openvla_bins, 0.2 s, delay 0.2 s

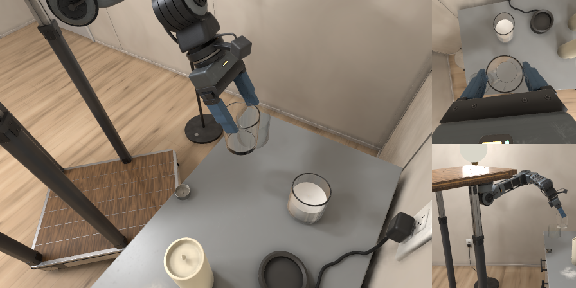R 50 -62 537, 48 73 49, -53 69 -50, 78. Camera 597, -9 -64 -77

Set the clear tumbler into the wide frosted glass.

138 105 151 127 124 124 184
